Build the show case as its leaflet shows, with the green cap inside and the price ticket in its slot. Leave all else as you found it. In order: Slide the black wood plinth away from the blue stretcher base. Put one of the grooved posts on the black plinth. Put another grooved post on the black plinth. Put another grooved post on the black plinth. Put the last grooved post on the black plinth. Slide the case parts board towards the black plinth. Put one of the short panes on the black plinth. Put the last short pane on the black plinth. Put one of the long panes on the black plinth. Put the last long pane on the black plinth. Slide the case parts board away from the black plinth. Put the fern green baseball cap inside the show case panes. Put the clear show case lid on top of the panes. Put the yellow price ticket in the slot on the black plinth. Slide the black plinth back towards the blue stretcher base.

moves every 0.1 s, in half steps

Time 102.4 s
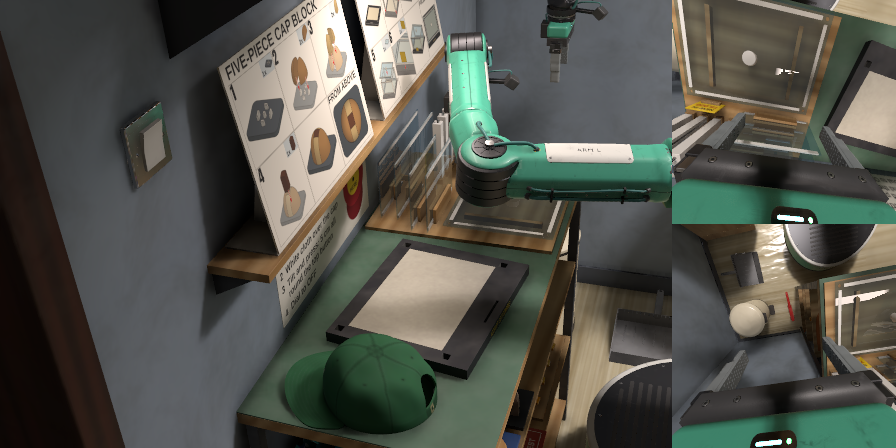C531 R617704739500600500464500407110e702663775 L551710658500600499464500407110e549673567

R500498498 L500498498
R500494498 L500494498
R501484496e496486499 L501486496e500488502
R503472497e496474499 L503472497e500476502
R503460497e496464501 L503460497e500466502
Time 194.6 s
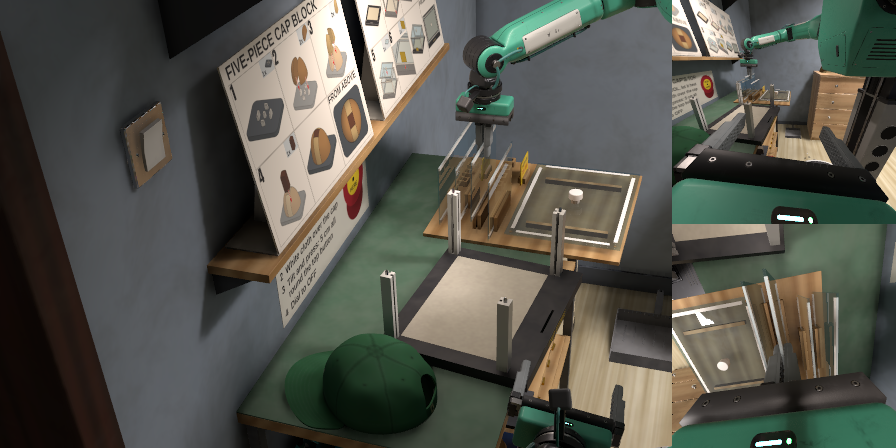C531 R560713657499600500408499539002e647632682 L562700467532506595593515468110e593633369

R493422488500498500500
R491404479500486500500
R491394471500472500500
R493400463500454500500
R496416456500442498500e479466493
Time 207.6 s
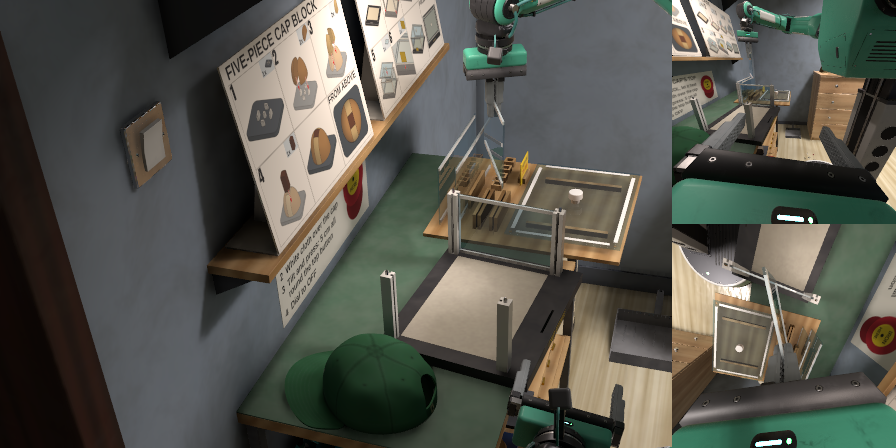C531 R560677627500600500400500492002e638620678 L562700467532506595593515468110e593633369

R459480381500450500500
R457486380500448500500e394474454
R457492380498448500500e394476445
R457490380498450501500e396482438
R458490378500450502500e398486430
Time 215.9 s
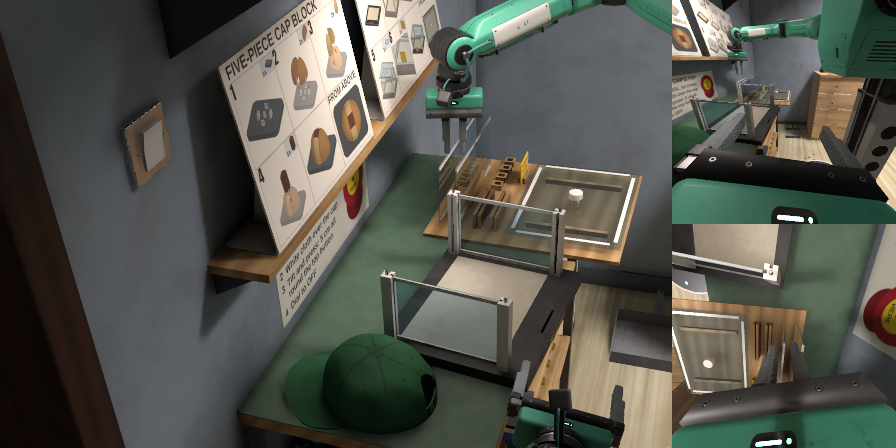C531 R544704644500600499401500513018e631629677 L562700467532506595594515468110e593633369

R522516623502534500500
R523522619502528500500
R520526606502518500500
R516526588500510500500
R511524564
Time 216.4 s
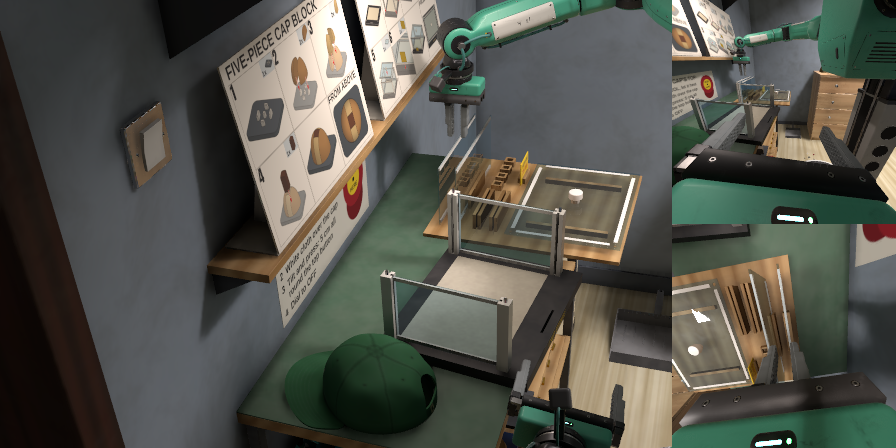C531 R549711678500600499408500538018e640633680 L562700467532506595593515468110e593633368

R507522541e498502500
R505516522502500500500
R504506509
R503502503
hold
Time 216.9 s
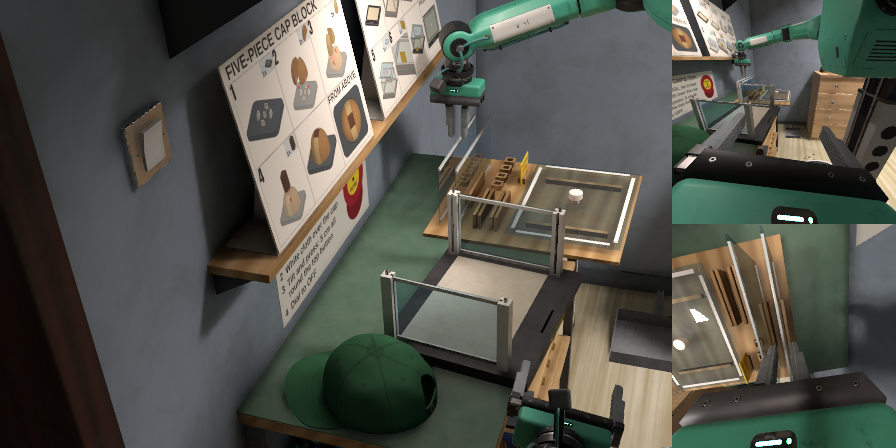C531 R550714684500600500408500539018e640634680 L562700467532506595593515468110e593633369

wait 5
R500498498
hold
hold
hold
R502510499
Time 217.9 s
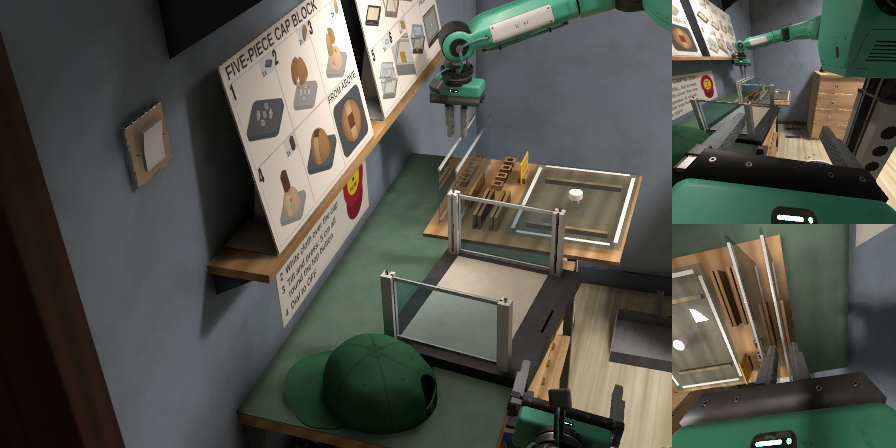C531 R549714684500600500408500539018e640634680 L562700467532506595593515468110e593633369

R502522500
R502530500
R502532500
R502528499
R502522499
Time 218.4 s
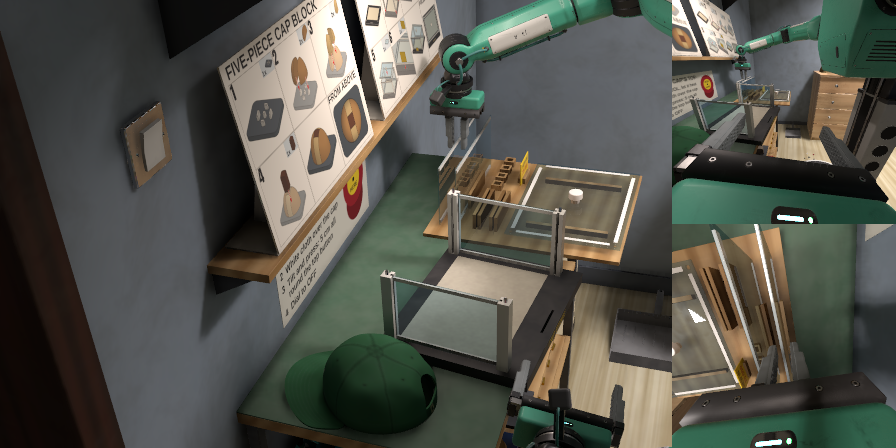C531 R549722684500600500408500539018e638637680 L562700467532506595593515468110e593633369

R502512500
R502506500
hold
hold
R502500500500500500481
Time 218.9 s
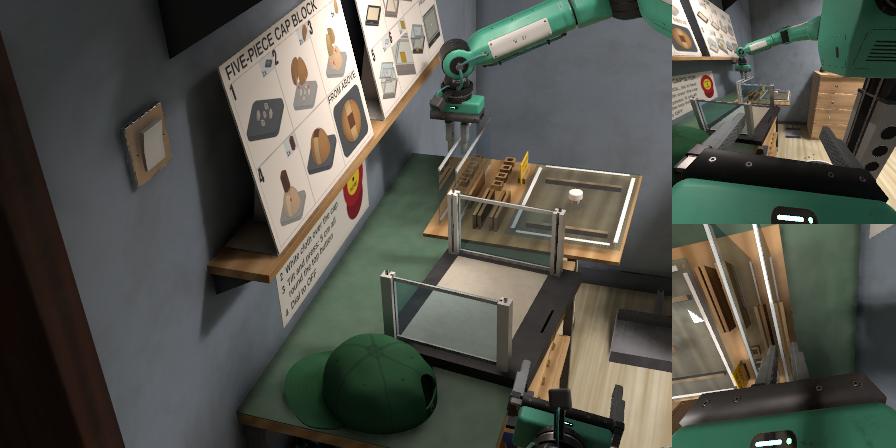C531 R549724684500600500408500539018e638637680 L562700467532506595593515468110e593633369

hold
hold
hold
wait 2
R502484499
R502470499
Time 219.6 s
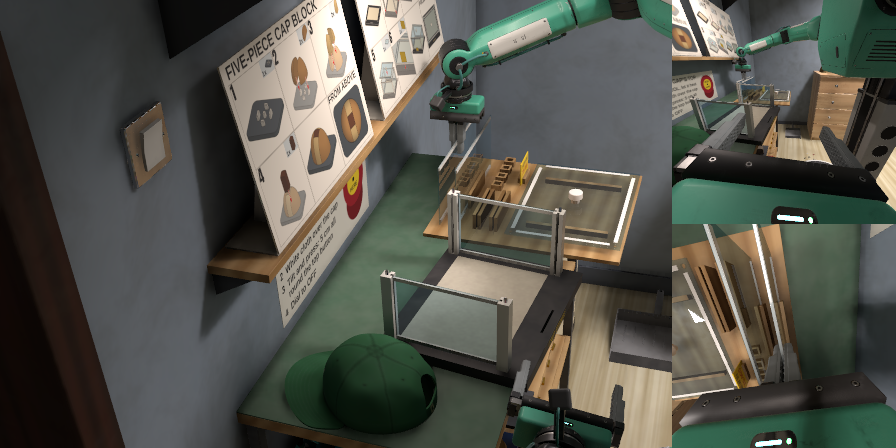C531 R549724684500600500408500539002e638637680 L562700467532506595593515468110e593633369

R502460499
R500458498
R501458496
R498458491
R493454478
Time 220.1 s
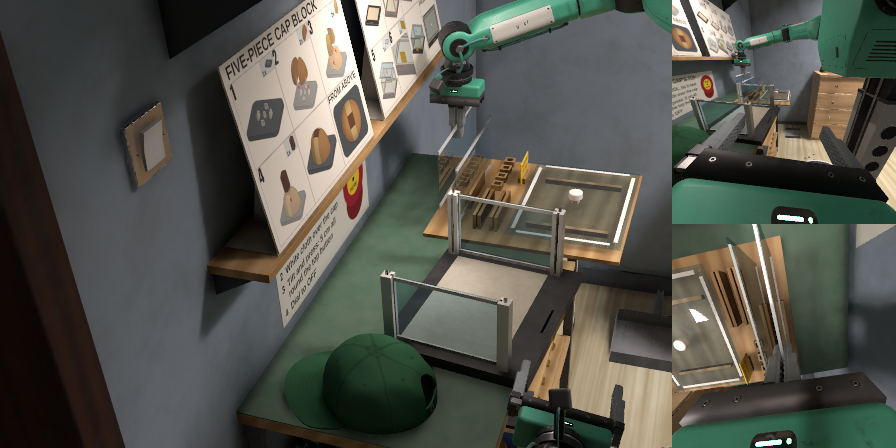C531 R549713683500600500408500539002e640634680 L562700467532506595593515468110e593633369

R489450460
R483448442e483474494
R478450431500502500500
R473452424
R470452419500502500500
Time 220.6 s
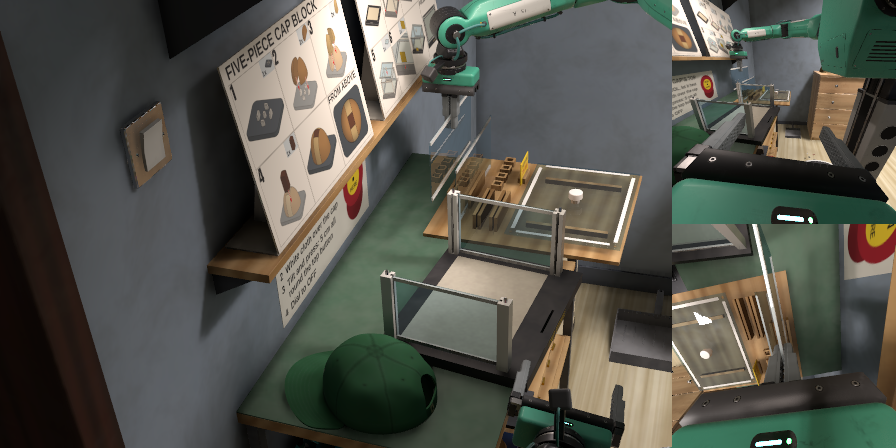C531 R544700667500600500408500540002e635628679 L562700467532506595593515468110e593633369

R467454414500504500500
R462452410
R463454409500502500500e444474476
R465454409500504500500e443468472
R469454406e444470470
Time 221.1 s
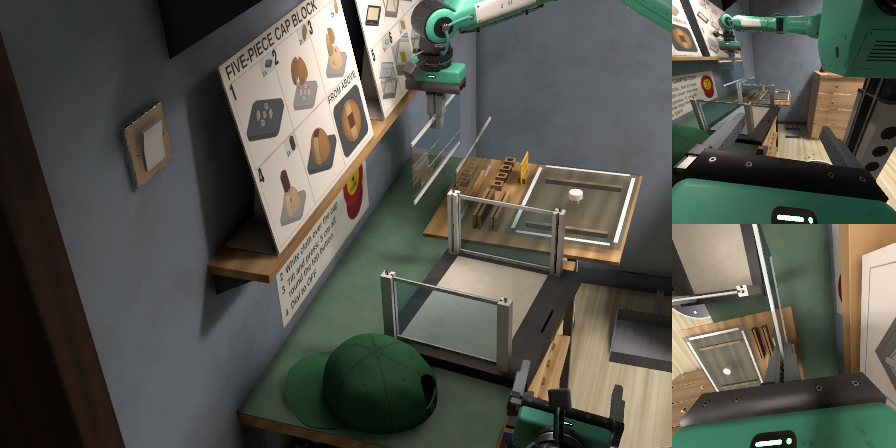C531 R534689644500600501410500543002e622622673 L562700467532506595593515468110e593633369

R474454403500504502500e446474468
R476456395e443472463
R477458391498504500500
R478462388
R479474384500502500500
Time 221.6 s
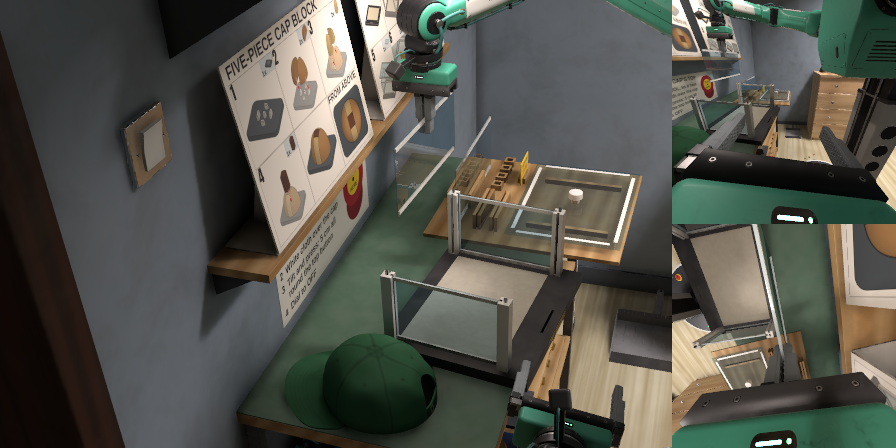C531 R527678615500600500411500546002e607614663 L562700466532506595593515468110e593633369

R483488385500502500500
R485502391e439488446
R490512413500502502500
R495518437
R498520458
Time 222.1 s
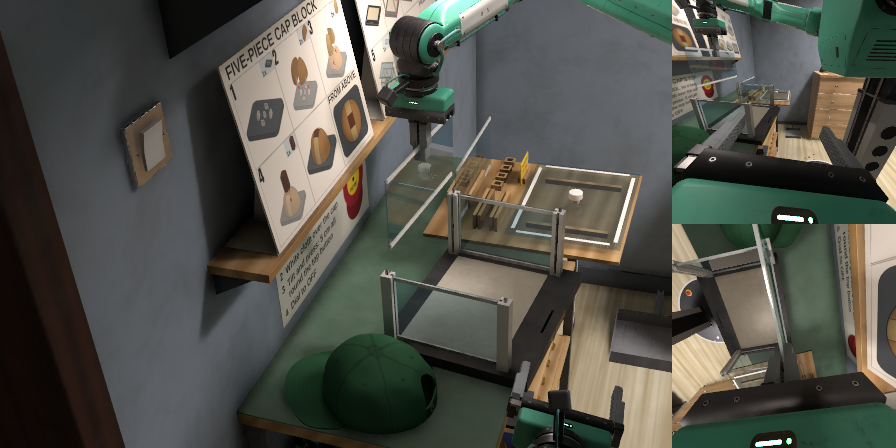C531 R523679589500600501412499547002e593612650 L562700466532505595593515468110e593632369

R500520475
R501514486
R501508494
R502502499
hold
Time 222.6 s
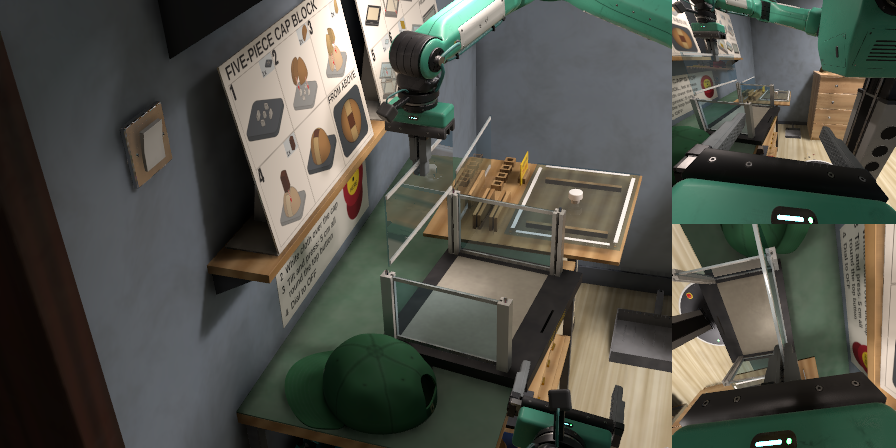C531 R522683585499600501412499547002e590614648 L562700466532506595593515468110e593632369

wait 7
R503498503
hold
R503498503
hold
hold
hold
R503502503
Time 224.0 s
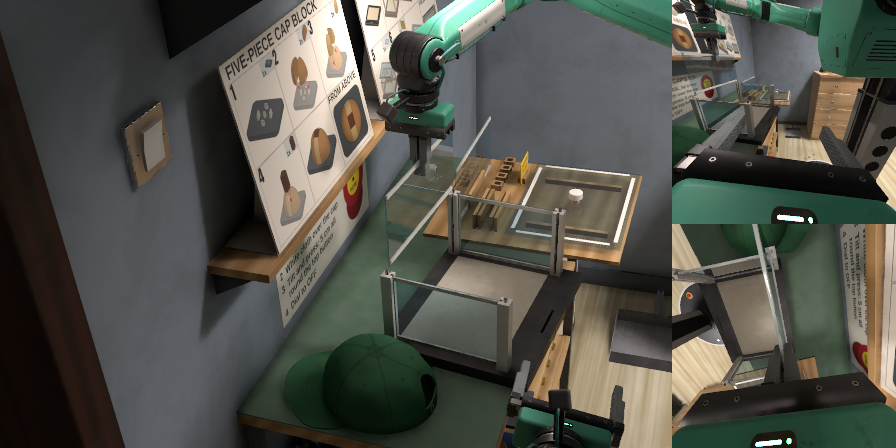C531 R522683585499600501412499547002e590614648 L562700466532506595593515468110e593632369

R503506505
R503508505
R501508502
R502508500
R504508501
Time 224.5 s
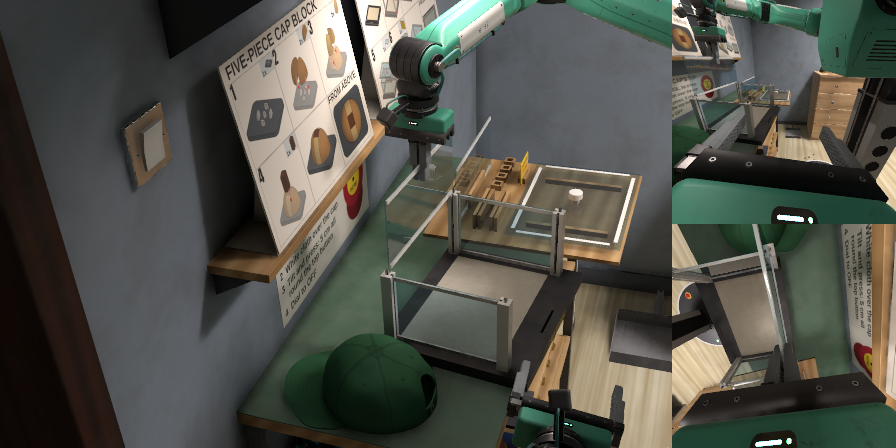C531 R522686586500600501412499547002e590615649 L562700466532506595593515468110e593632369

R504508501
R503508503
R501506502498500500500
R502506500
hold
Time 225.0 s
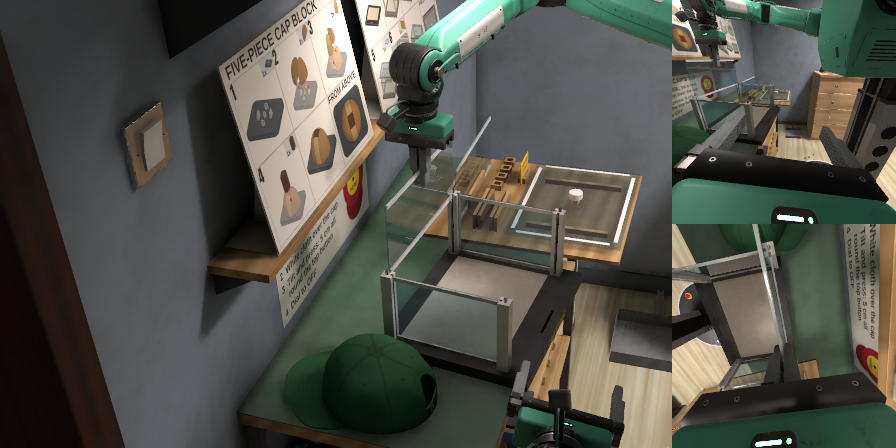C531 R522689586500600500412500547002e590617649 L562700466532506595593515468110e593632369

hold
hold
R504516501
R503536503
R503554503
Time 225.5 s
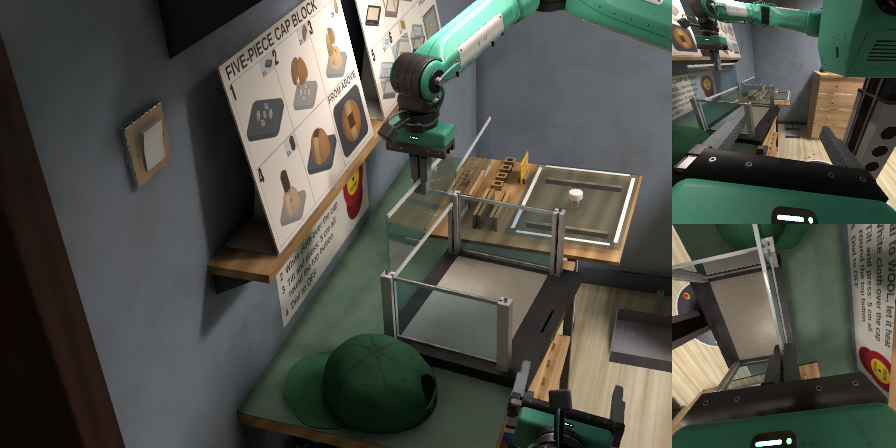C531 R522694586500600500412500547002e589619649 L562700466532506595593515468110e593632369

R501562502e487526493
R502568500
R502564500
R504566501
R503564503
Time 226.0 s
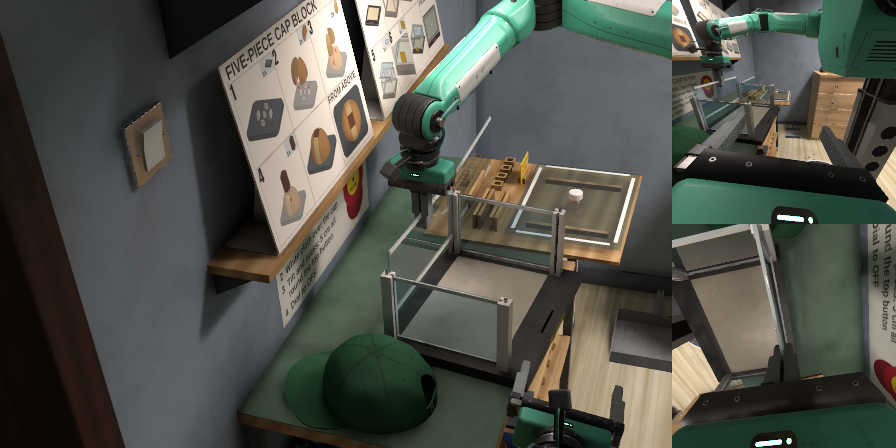C531 R522711586500600500412500547002e587627648 L562700466532506595593515468110e593633369

R502556500
R502542500
R502526500
R503514503502500500516
R503504503
